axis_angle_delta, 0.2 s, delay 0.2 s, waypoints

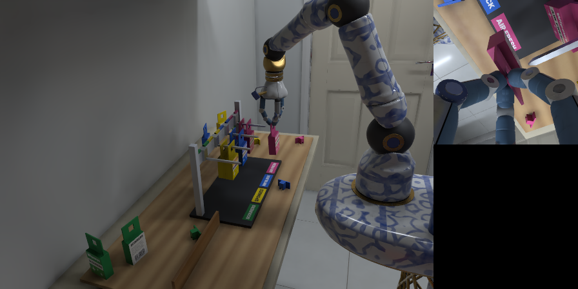R 415 -205 212, 1 2 -100, 52 -85 -1, 1, tips 0 -7 146, 9 5 147, -6 3 146. Base. Camera 147 926 673, 36 -83 -42, -93 -37 -7

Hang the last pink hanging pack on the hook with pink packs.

position: 1.2 0.2 0.2; rotation: -0.10 -0.35 0.93 0.6; gripper: 0.0; thumb: 0.0 0.8 -0.4; index: -1.1 -0.8 -0.6; middle: 1.1 -0.6 -0.7
base: 0.0 0.0 0.0
